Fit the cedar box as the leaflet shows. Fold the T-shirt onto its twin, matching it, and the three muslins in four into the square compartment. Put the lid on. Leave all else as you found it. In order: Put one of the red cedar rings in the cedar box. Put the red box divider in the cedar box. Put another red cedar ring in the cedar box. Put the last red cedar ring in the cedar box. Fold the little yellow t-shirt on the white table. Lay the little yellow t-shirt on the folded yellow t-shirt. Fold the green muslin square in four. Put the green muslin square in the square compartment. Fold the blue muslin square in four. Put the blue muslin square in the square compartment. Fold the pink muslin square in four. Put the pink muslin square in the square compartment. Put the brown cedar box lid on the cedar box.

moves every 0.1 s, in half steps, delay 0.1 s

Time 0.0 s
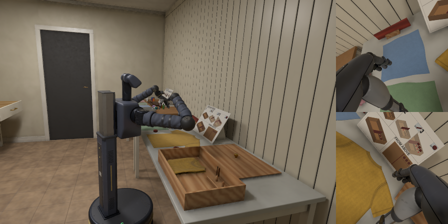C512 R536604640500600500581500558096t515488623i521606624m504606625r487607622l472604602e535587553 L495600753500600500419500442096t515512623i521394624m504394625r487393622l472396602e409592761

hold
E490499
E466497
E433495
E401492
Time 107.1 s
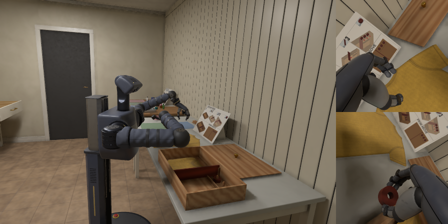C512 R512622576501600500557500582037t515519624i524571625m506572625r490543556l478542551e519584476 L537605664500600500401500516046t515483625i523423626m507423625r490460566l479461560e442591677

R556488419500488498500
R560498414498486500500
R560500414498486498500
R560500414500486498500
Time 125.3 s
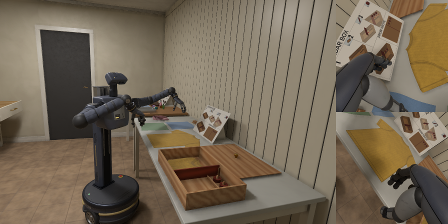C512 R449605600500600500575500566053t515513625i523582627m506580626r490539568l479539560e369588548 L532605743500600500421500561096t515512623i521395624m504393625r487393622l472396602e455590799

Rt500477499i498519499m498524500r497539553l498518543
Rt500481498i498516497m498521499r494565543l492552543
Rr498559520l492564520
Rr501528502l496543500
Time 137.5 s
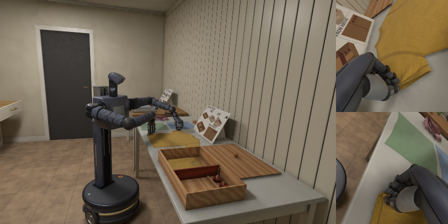C512 R464652692500600497490503599000t515538625i521555626m504551627r487551622l472553609e433603600 L532652733505600494439508579000t515462625i522450625m504448626r487452622l472447609e453591800

Rt500505499i500493499m500497498l500496500 Lt500493499m500505499
Rt501506498i500495499m500496498 Lt500492499
R502504500t502520493i499490496m500492496 Lt502483494i499507498m501506497
Rt504534485i498484493m501488494 Lt504470486i498514494m501509495
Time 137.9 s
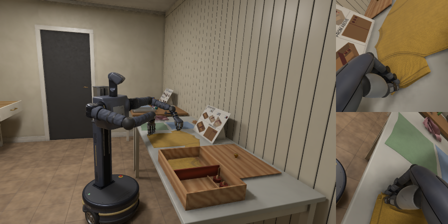C512 R464652692500600497490503599000t514538626i521552626m504550627r487548622l472549609e433603600 L532652733505600494439508579000t514459626i522451625m503451626r487453621l472451609e453591800

Rt506543477i498478489m502486492 Lt506461477i497521489m502512493
Lt507463479i498522489
hold
Ri499477489
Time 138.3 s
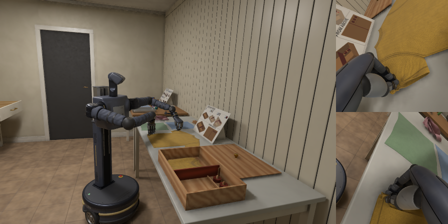C512 R464652692500600497490503599000t514540625i520553626m502549627r487548622l472549609e433603600 L532652733505600494439508579000t512454624i520451625m502453625r487453621l472451609e453591800

Lt508468481
R500500498 L500498500
R500496498 L502492498
R500490498 L502484496
R500486496 L503476492
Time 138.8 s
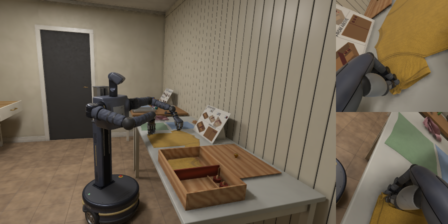C512 R464652692500600497490503599000t514541625i521552626m502550627r487547622l472549609e433603599 L532651733505600494439508579000t512451623i521451625m502453625r487453621l472451609e453591800

R500486494502500500500 L503470484502502502500
R503486490506500500500 L506468474504506502500
R503488486506498500500 L510470469506506502500
R503490486506498500500 L512472465508506504500
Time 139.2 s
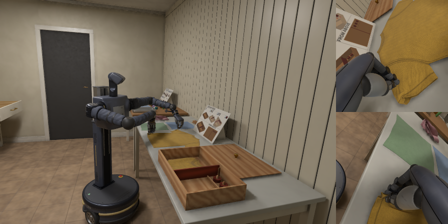C512 R464648690500600500489500599000t514541625i521552626m502550627r487547622l472549609e432603597 L533645729503600496441506580000t512451623i521451625m502453625r487453621l472451609e457590798

R503490486508498501500 L512472463508508504500t503506501i500498500m502497500r500496500l500496500
R503490486508498501500 L510472463506508504500
R503490486508500503500 L510470463506506504500
R503488486508500503500 L510470463506508504500t503484493i499511496m501504498
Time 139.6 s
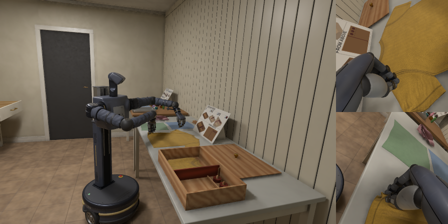C512 R465646688500600504488496599000t514541625i521552626m502550627r487547622l472549609e431604595 L536639722500600500445500583000t514455623i522448626m504451625r487450621l472448609e464589794

R503490486506498500500 L510472465506508504500t502486494i499510496m500503498
R503490486506498500500 L510472465508508504500t501496498i499505498m499500499
R503490486508500501500 L512470463508506503500t500502500i499502499m499499500
R503490484508500501500 L510472463506506502500
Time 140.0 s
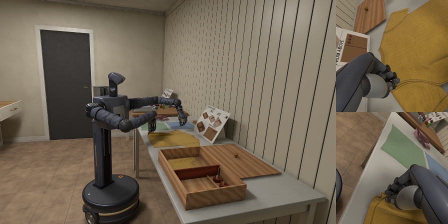C512 R466644685499599510487489599000t514541625i521552626m502550627r487547622l472549609e428606591 L538632713497600506450493587000t514453622i522448626m503450625r487449621l472447609e475587786

R503490484506498500500 L510472463506508504500i500502500
R503490486506498502500 L510472463506508504500
R503492490506500502500 L508476470506506502500
R501494492504500500500 L505482478504504502500
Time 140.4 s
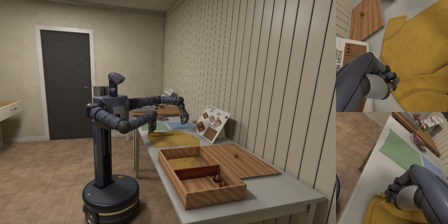C512 R467641681498599516487484598000t514541625i521552626m502550627r487547622l472549609e427608589 L541626705494599511455488589000t514455622i523448626m503450625r487449621l472447609e482584779

L503490488
R500498498
L500500500
hold
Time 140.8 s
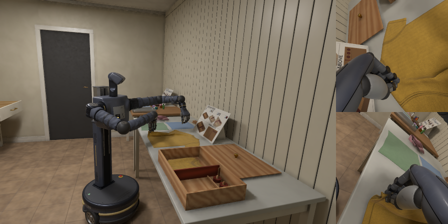C512 R467641681498599517487483598000t514541625i521552626m502550627r487547622l472549609e426608588 L541624703494599512457486589000t514455623i523448626m503450625r487449621l472447609e483584777

R500500500502500500500 Li500502499
L498504504500498500500t500504500i501496501m499496501r500496501l499497500
R500500500500500500500 L495510514498494498500t500516501i501487501m499486502r500491501l499490501
L490516523496490496500t500526501i502479501m499477502r500480501l499481501
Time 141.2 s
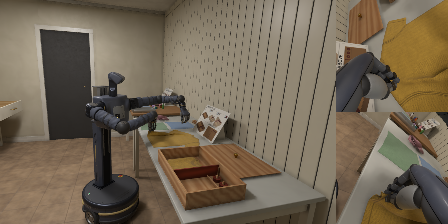C512 R467641681498598518486482597000t514541625i521552626m502550627r487547622l472549609e426608588 L541625703494599512455487588000t514457622i523446627m502448626r487447622l472445609e482584779

L486522531494486496500t500524501i500481501m501480501r501484500l501479500
R498500500 L484526535494484496500i499487499m502487499
L484526535494484496500i497494498r500492499
L484526535494484496500t501501500i498498498
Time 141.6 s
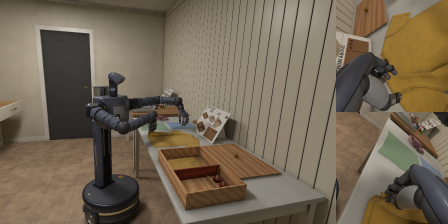C512 R467641681498598517486483598000t514541625i521552626m502550627r487547622l472549609e426608588 L538630710496600507446492584042t514482624i523425627m503425626r488429622l472423610e474587787

L484526535494484496500
L484526535494484496500
L484526535494484496500
L484526535494484496500t501499501i499501500m500501500e454512527
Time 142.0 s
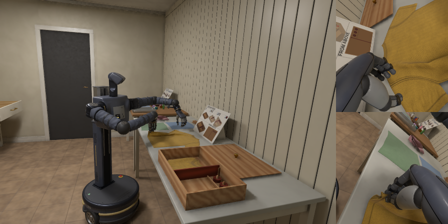C512 R467641681498598517486483598000t514541625i521552626m502550627r487547622l472549609e426608588 L535635717499600503437497577044t514483624i522424625m504424626r487424621l472423610e467588792

Re500494498 L484526533494484496500e458514523
L488526527494488498500
L491528521496490498500
L493530516
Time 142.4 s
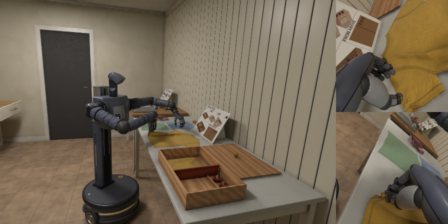C512 R467641681498598517486483598000t514541625i521552626m502550627r487547622l472549609e426608588 L532642724502600498428503569042t515482625i521425625m504425626r487424621l472423610e456591798

L496526508500496500500
L498522504
L500520500
L500520500
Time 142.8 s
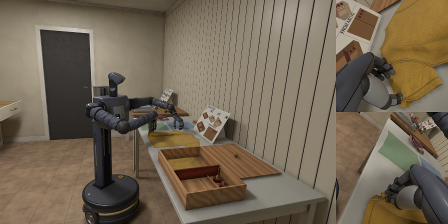C512 R467641681498598517486483598000t514541625i521552626m502550627r487547622l472549609e426608588 L531647726502600498426503567042t515482625i521425625m504425626r487424621l472423610e455591799

L500520500
L500518500
L500512500
L500506500
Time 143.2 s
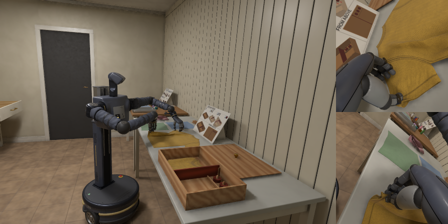C512 R467641681498598517486483598000t514541625i521552626m502550627r487547622l472549609e426608588 L531652726502600498426503567042t515482625i521425625m504425626r487424621l472423610e456590798

hold
hold
L502502498t500495500i500505500m500506500r500505500l500503500
L504502496
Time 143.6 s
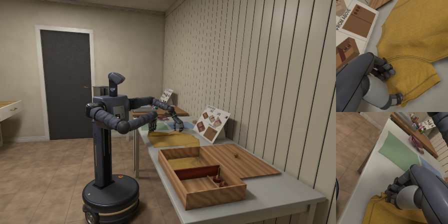C512 R467641681498598517486483598000t514541625i521552626m502550627r487547622l472549609e426608588 L531652726502600498426503567042t515481625i521425625m504425626r487424621l472423610e456590798

L504502496498500498500t500494500i500505500m500506500r500505500l500503500
L504502494t500494500i500505500m500506500r500505500l500504500
L504502494500500500500i500505500m500506500r500505500
L504502494t500494500i500505500m500506500r500505500l500504500
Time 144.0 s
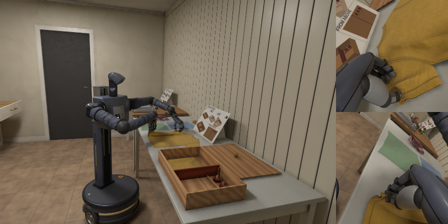C512 R466641681498598517486483598000t514541625i521552626m502550627r487547622l472549609e426608588 L532652725503600498426503567026t515475625i521433626m504434626r487432621l472428610e458590797

L504502494t500494500i500505500m500507500r500505500l500505500
L504502496t500494500i500505500m500506500r500505500l500506500
L504502496t500494499i500506500m500507499r500505500l500506500
L504502496t500494499i500506500m500507499r500505500l500506500
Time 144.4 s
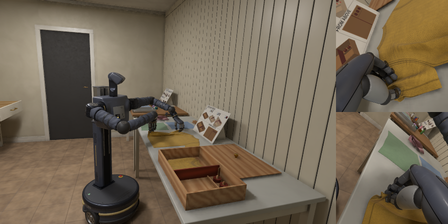C512 R466641681498598517486483598000t514541625i521552626m502550627r487547622l472549609e426608588 L533652724503600498426503567013t515469625i521439626m504442626r487438621l472435610e459590797

L506502494t500494500i500506500m500506500r500505500l501506500
Li500506500m500505500r500505500l501507500
L504502496t500496500i500506500m500506500r500505500l500506499
L504502496t500494499i500506499m500506499r500505500l500506499
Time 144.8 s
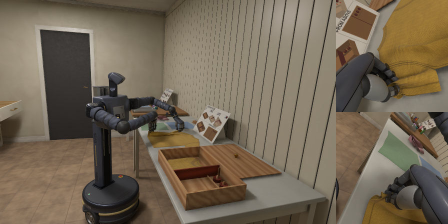C512 R466641681498598517486483598000t514541625i521552626m502550627r487547622l472549609e426608588 L534652723503600498426503567002t515464625i521446626m504448626r487445622l472443609e460590796

Lt500493499i500507498r500505500l500506500
Lt501489497i500506498r500507500l500507500
Lt503475490i499514494m501507496
Lt505462481i498521490m502511493
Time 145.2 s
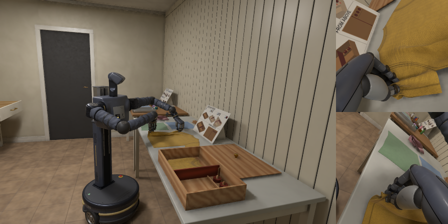C512 R466641681498598517486483598000t514541625i521552626m502550627r487547622l472549609e426608588 L535652723503600498426503567000t515464625i521448626m503450626r487451622l472450609e460590796

Lt505460479i497523489m502512493
hold
hold
Lm503510495
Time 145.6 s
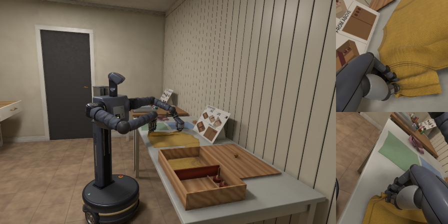C512 R466641681498598517486483598000t514541625i521552626m502550627r487547622l472549609e426608588 L535652723503600498426503567000t516462625i522447626m502453625r487453622l472451609e460590796

L500500500
L500496498
L500490496t505461479i496525488m503510495
L500480494
L503474492500502500500i496525488m503510494
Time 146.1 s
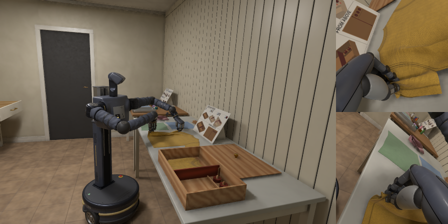C512 R467641681498598517486483598000t514541625i521552626m502550627r487547622l472549609e426608588 L535651723502600498426503567000t516462625i522447626m502453625r487453622l472451609e461590796

L507472484502508502500t504460478
L512470475506514504500
L514470469506516504500
L514472469506518504500
